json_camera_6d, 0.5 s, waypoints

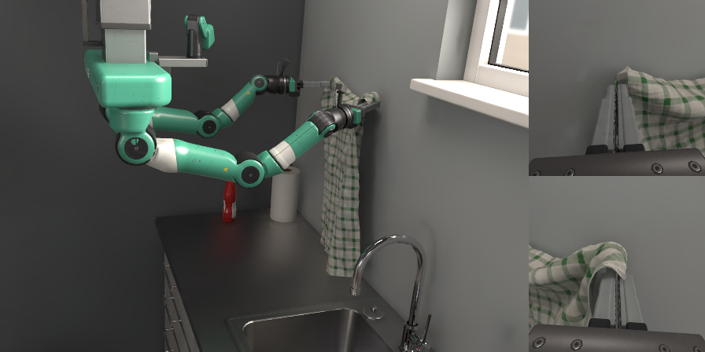R 333 -218 1638, 73 -31 61, 68 27 -68, 2. L 223 -329 1939, 100 -3 5, 6 33 -94, 2. Base. Camera 927, 6 -94 -33
{"right": {"position": [0.333, -0.218, 1.638], "rotation": [-0.046, -0.909, -0.415, 0.685, 0.274, -0.675], "gripper": 0.002}, "left": {"position": [0.223, -0.329, 1.939], "rotation": [-0.011, -0.944, -0.329, 0.056, 0.328, -0.943], "gripper": 0.002}, "base": [0.000, 0.000, 0.000]}

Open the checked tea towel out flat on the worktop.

{"right": {"position": [0.207, -0.068, 1.642], "rotation": [0.111, -0.964, -0.243, 0.790, 0.234, -0.567], "gripper": 0.006}, "left": {"position": [0.094, -0.182, 1.952], "rotation": [0.184, -0.919, -0.350, -0.139, 0.328, -0.934], "gripper": 0.000}, "base": [0.000, 0.000, 0.000]}
